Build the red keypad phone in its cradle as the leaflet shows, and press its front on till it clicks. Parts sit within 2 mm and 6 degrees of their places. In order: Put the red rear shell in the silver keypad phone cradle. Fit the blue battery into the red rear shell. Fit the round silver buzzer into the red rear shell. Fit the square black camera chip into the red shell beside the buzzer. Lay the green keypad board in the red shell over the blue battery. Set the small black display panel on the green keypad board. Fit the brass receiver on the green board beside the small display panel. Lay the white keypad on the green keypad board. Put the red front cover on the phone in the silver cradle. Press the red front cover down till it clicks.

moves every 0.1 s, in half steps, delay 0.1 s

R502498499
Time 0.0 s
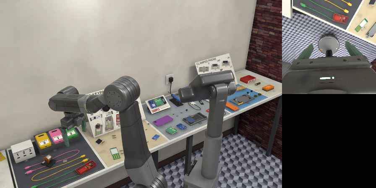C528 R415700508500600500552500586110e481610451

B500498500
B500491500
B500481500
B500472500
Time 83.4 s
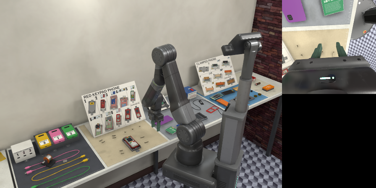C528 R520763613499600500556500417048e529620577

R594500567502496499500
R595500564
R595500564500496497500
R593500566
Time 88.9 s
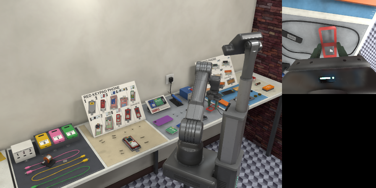C528 R632773692500600500571500430051e592663626

R418460448500442500500
R421474448500438500500
R426484452500436500500
R426492452498434501500
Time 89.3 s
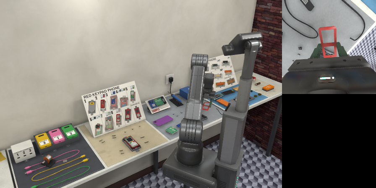C528 R617764683500600501594500465051e583647618

R422496450498432501500
R418498448500432500500
R417498447500432500500
R416498445500432500500
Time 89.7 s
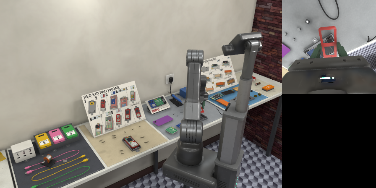C528 R600764672500600500599500514051e574639612

R416498445500432500500
R416498445500432500500
R416498445500430500500
R416498445498430501500
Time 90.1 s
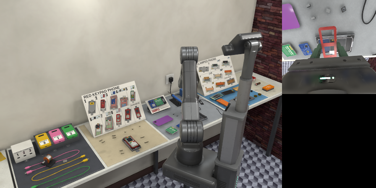C528 R583764661500600501580500560051e564632606

R417498444498432501500
R417498447500432500500
R417500447500432500500
R419500445500432500500
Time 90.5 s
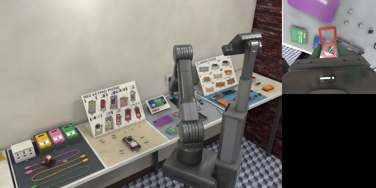C528 R565763649500600500540500592051e554627599

R420500447500432500500
R421498448498432501500
R423498447498432501500
R424498449501432502500
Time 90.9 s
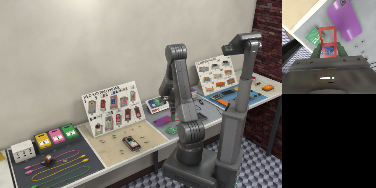C528 R548764638500600500491500600051e544624593

R422498450501432502500
R423498447498430501500
R423498447498430501500
R422498450500432500500
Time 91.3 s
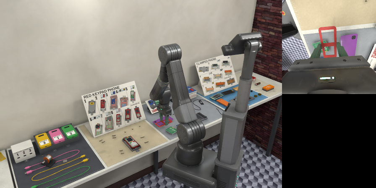C528 R531763628500600500443500582051e535622586

R422500450500432500500
R423500447498432501500
R424498449500432503500
R425498450501432502500
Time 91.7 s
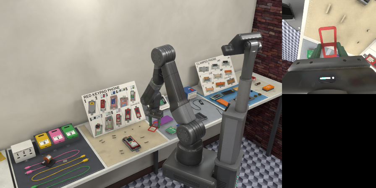C528 R514764617501600500410501544051e526622578

R426500452500432500500
R431500454498432501500
R432500455498434501500
R429500452498444501500
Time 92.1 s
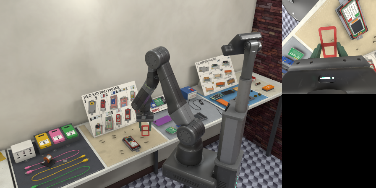C528 R499764607500600500400500494051e518622571

R424500449500454500500
R428500453500462500500
R440502459498468501500
R459506472498476501500
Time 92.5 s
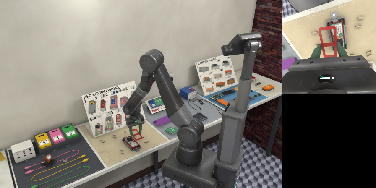C528 R483764597501600500409501459051e511623563

R476510484501486502500
R489512493501494502500
R500514497
hold
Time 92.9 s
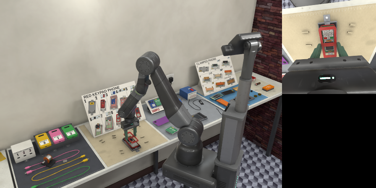C528 R477766593500600501415500448051e506625561

R502502499
hold
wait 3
R503498500
R504500502
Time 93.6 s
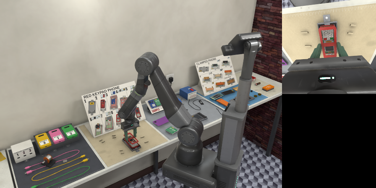C528 R477767593500600500415500448051e505626561

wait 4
R502498499
hold
hold
R502510499
R500522497
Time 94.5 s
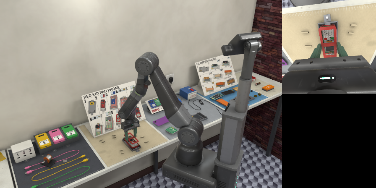C528 R477767593500600500415500448051e505626562

R500526497
R502520499
R502514499
R503510497
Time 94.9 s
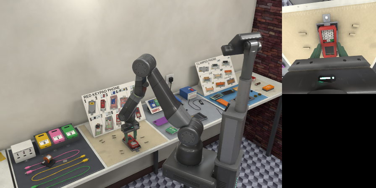C528 R477772593500600500415500448051e502629563

R502504499
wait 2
R502502499500500500510
R502502499500500500506
hold
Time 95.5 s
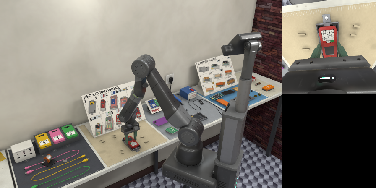C528 R477773592500600500415500448051e501630564

hold
hold
hold
hold
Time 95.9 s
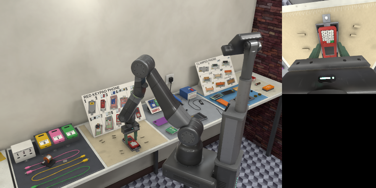C528 R477774592500600500415500448057e500630564

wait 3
R503486500
R503474500500500500474
R502480499
hold
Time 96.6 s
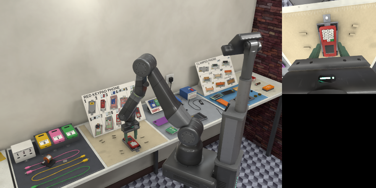C528 R477770593500600500415500448057e502628563

hold
R502498499
hold
hold
R503506500
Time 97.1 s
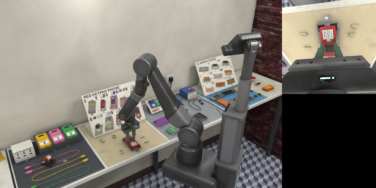C528 R477770592500600500415500448031e503628563

R503512500
R502514499
R502510499
R502508499
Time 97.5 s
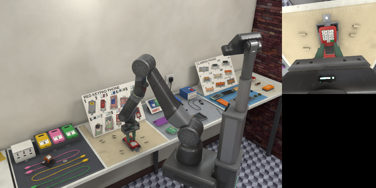C528 R477773592500600500415500448031e501629563

R502512499
R502514499
R502516499
R502518499
hold
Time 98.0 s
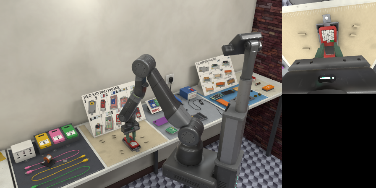C528 R477773592500600500415500448031e501630564

hold
R502500499
R502484499500500500520
R502462499
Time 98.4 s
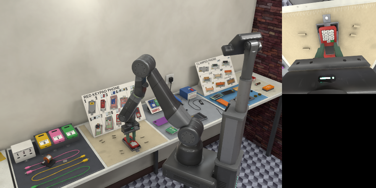C528 R477773592500600500415500448031e501630563

R506440498500500500537
R512424493
R517418489500500500540
R520422486
